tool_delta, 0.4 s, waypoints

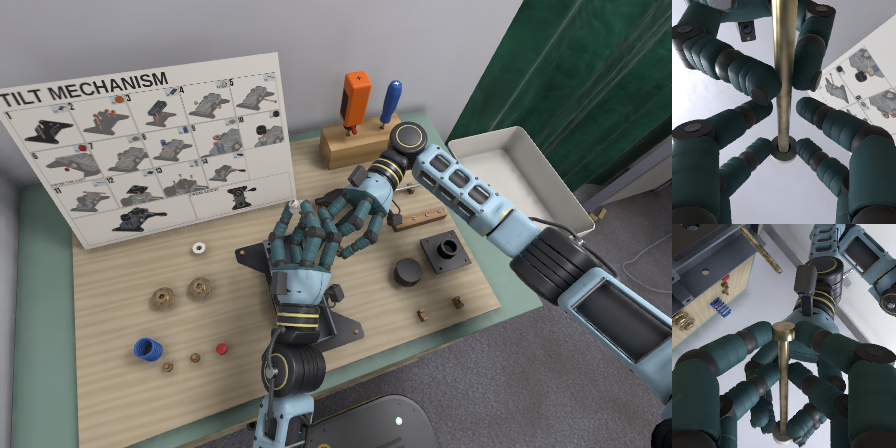R 55 527 252, -56 19 -81, 53 -67 -52, 12, tips 19 -14 130, 19 14 130, -19 9 131, -19 -10 131. L 5 475 272, 3 -26 96, -69 70 21, 16, tips 19 16 131, 19 -16 131, -19 -17 131, -19 17 132. Base. Camera 692, 9 87 48, 99 -11 0

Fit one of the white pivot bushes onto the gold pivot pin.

R500500500500500500488t500509497i500485494m500487495r500517492 L508500496500500500499t500500499i500500500m500514495r500486495 B500500500
